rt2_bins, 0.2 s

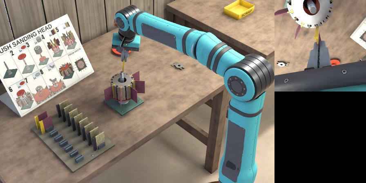R 675 64 992, 22 -1 -98, 62 77 14, 1. Camera -522 830 2025, 62 -43 -65, -59 -81 -3

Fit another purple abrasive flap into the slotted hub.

0 127 128 124 128 132 127 255
